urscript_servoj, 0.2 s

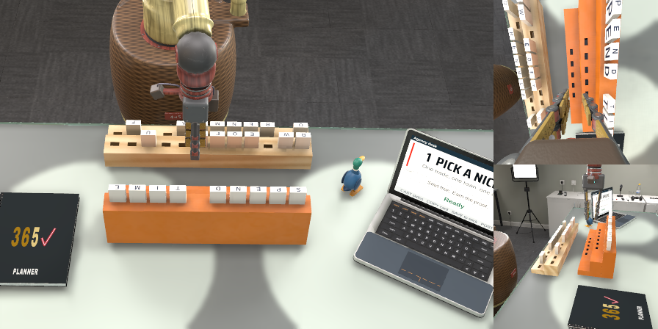R joints -4 10 22 82 -1 66 -82, 625 42 209, 0 -1 -100, 100 -6 1, 28. Torso joints 319. Camera 1821 -1 1590, -63 9 -77, 8 100 4
servoj([-0.0744, 0.1820, 0.3753, 1.4289, -0.0132, 1.1471, -1.4266])
rq_move(201)
set_torso([0.319])

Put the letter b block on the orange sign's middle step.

servoj([-0.1647, 0.1410, 0.3983, 1.4839, -0.0054, 1.1137, -1.3400])
